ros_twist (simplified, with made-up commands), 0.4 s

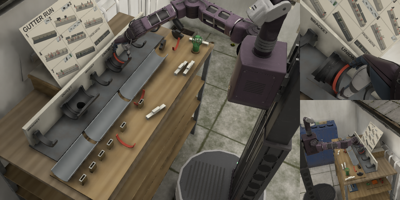R 646 -164 111, -2 -5 -100, 97 -25 0, 75, tips 11 -4 105, 17 83 106, 3 83 106, -10 84 102, -23 83 88. Base. Camera 187 924 1116, 18 -63 -75, -96 -29 2

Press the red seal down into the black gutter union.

twist: {linear: {x: 0.001, y: -0.001, z: 0.008}, angular: {x: 0.00, y: 0.00, z: 0.00}}
gripper: {position: 0.081}
thumb: {thumb_x: 0.005, thumb_y: -0.045, thumb_z: -0.020}
index: {index_x: 0.000, index_y: 0.032, index_z: -0.015}
middle: {middle_x: 0.000, middle_y: 0.035, middle_z: -0.010}
ring: {ring_x: 0.000, ring_y: 0.033, ring_z: -0.010}
little: {little_x: 0.000, little_y: 0.028, little_z: -0.018}
cmd_vel: {linear: {x: 0.000, y: 0.000}, angular: {z: 0.000}}
